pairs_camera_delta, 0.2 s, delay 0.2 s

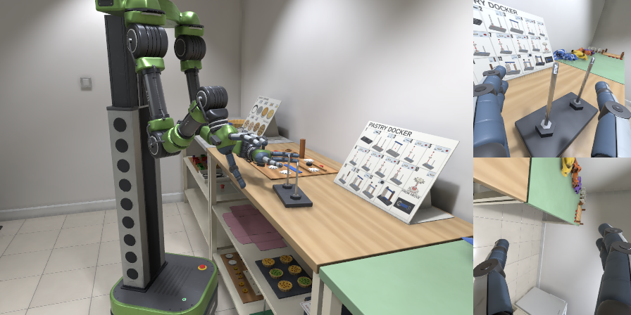R 38 17 908, 60 61 -51, 32 -77 -56, 126, tips 0 -75 146, 12 74 147, -12 74 147. L 198 15 1294, 83 17 -53, -56 17 -81, 126, tips 0 75 146, 12 -73 147, -12 -74 147. Base. Camera 482, 1 -96 -26

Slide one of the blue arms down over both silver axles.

R: position x=+0 y=+0 z=+0 rotation rx=+0.0 ry=+0.0 rz=-0.1 index index_x=+0 index_y=+0 index_z=+0 middle middle_x=+0 middle_y=+0 middle_z=+0 | L: position x=-24 y=-35 z=+4 rotation rx=+2.8 ry=+3.5 rz=-8.7 grip=-30 thumb thumb_x=+0 thumb_y=-18 thumb_z=-1 index index_x=+0 index_y=+18 index_z=-1 middle middle_x=+0 middle_y=+19 middle_z=-1 | base forward=+0 left=+0 turn_left=+0.0
